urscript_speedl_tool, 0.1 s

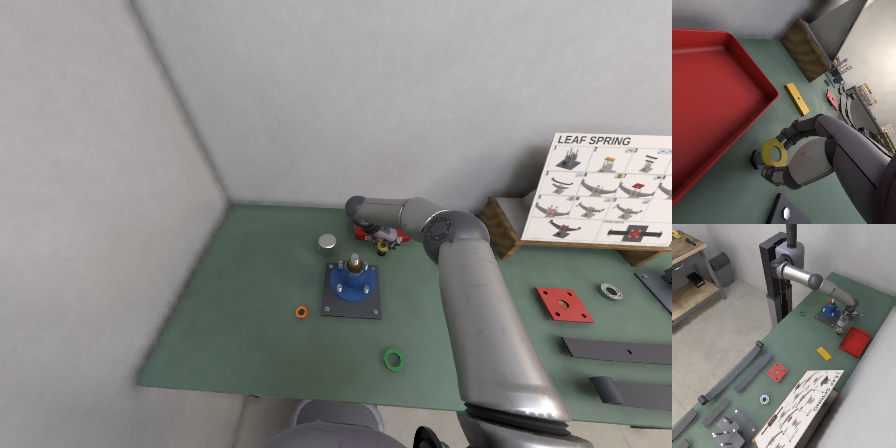R 155 601 434, 0 100 -1, 100 0 -7, 33, tips 12 17 104, 20 62 105, 5 62 105, -9 36 47. Base. Head 4 49. Camera 646, 0 75 66, 100 0 0

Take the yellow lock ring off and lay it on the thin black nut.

speedl(in_tool([0.000, 0.000, 0.000, 0.00, 0.00, 0.00]), a=5)
rq_move(199)
set_thumb([0.000, 0.000, 0.000])
set_index([0.000, 0.000, 0.000])
set_middle([0.000, 0.000, 0.000])
set_ring([0.000, 0.000, 0.000])
set_base([0.000, 0.000, 0.00])
set_head([0.00, 0.00])
